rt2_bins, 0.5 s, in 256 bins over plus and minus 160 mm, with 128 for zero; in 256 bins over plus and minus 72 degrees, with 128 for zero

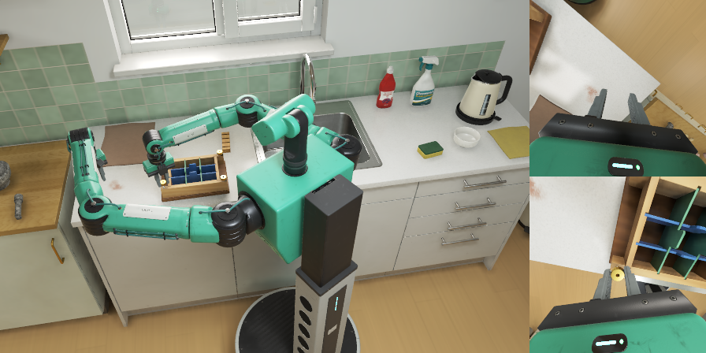R 575 234 98, 1 0 -100, -11 -99 0, 24. L 699 445 147, 0 0 -100, 4 100 0, 40. Base. Camera -728 727 1408, 57 -44 -70, -63 -78 -2

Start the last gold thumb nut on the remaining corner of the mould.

0 128 128 117 129 128 128 255 128 128 128 128 128 128 161 128 128 128
